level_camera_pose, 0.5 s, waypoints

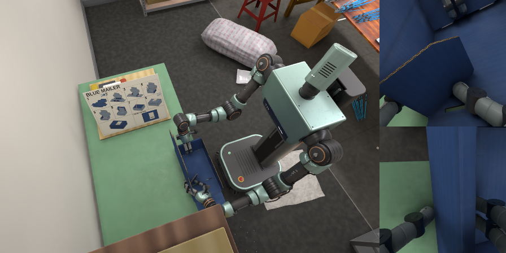R 3 1257 456, 13 96 -25, 33 -28 -90, 40, tips 0 -18 145, 12 39 147, -12 39 147. L 40 1255 244, -50 44 75, 83 49 27, 46, tips 0 20 141, 12 -48 146, -12 -37 146. Base. Camera 2038, 2 90 43, 100 -2 0
R501814364513596475533472410040t500500500i500500500m500500500 L510814311450544575583549527046t500500500i500500500m500500500 B500500500

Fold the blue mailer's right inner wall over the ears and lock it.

R500816365513596474533471410033t500505501i500499500m500498500 L511818311450545574583550525061t500518504i500505500m500501500
